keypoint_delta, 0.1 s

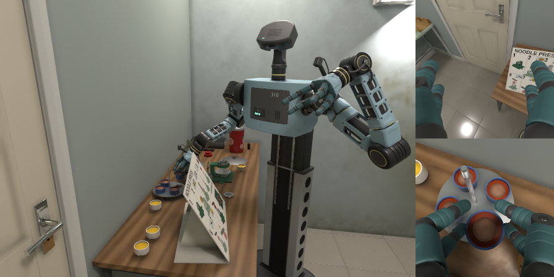R -161 579 1367, -63 76 -13, -20 0 98, 28, tips 19 -25 129, 19 20 129, -19 32 131, -19 -32 131. L 269 137 799, -80 50 -34, -30 16 94, 112, tips 19 66 131, 19 -66 131, -19 -66 131, -19 66 131. Base. Camera 684, 0 28 96, 100 1 0

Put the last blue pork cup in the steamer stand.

R491520498499500504500500495t500500500i500500500m500488498r500512497 L500500500 B500500500
